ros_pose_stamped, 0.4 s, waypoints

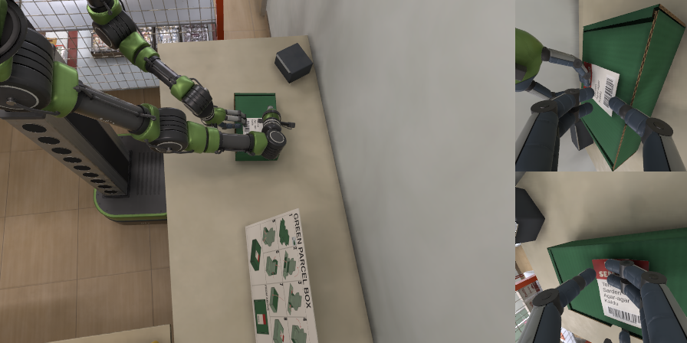R 620 -15 901, 5 47 -88, -8 -88 -47, 13, tips 0 -16 145, 12 14 147, -12 15 147. L 512 -33 915, 83 2 -56, -56 -1 -83, 20, tips 0 19 146, 12 -18 146, -12 -18 146. Base. Camera 446 -613 2103, 10 31 -95, 100 -5 8
right_pose: {position: {x: 0.6203, y: -0.0154, z: 0.9012}, orientation: {x: -0.969, y: 0.045, z: -0.016, w: 0.242}}
right_gripper: {position: 0.0128}
right_thumb: {thumb_x: 0.0000, thumb_y: -0.0156, thumb_z: 0.1454}
right_index: {index_x: 0.0115, index_y: 0.0139, index_z: 0.1465}
right_middle: {middle_x: -0.0115, middle_y: 0.0148, middle_z: 0.1466}
left_pose: {position: {x: 0.5123, y: -0.0329, z: 0.9146}, orientation: {x: -0.632, y: 0.616, z: -0.328, w: 0.337}}
left_gripper: {position: 0.0196}
left_thumb: {thumb_x: 0.0000, thumb_y: 0.0189, thumb_z: 0.1455}
left_index: {index_x: 0.0115, index_y: -0.0175, index_z: 0.1462}
left_middle: {middle_x: -0.0115, middle_y: -0.0179, middle_z: 0.1462}
base: {forward: 0.0000, left: 0.0000, turn_left: 0.000}

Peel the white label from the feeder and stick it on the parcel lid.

right_pose: {position: {x: 0.6166, y: -0.0164, z: 0.9086}, orientation: {x: -0.969, y: 0.049, z: -0.015, w: 0.242}}
right_gripper: {position: 0.0372}
right_thumb: {thumb_x: 0.0000, thumb_y: -0.0158, thumb_z: 0.1455}
right_index: {index_x: 0.0115, index_y: 0.0387, index_z: 0.1515}
right_middle: {middle_x: -0.0115, middle_y: 0.0387, middle_z: 0.1525}
left_pose: {position: {x: 0.4952, y: -0.0045, z: 0.9389}, orientation: {x: -0.633, y: 0.616, z: -0.327, w: 0.336}}
left_gripper: {position: 0.0279}
left_thumb: {thumb_x: 0.0000, thumb_y: 0.0239, thumb_z: 0.1455}
left_index: {index_x: 0.0115, index_y: -0.0225, index_z: 0.1461}
left_middle: {middle_x: -0.0115, middle_y: -0.0219, middle_z: 0.1462}
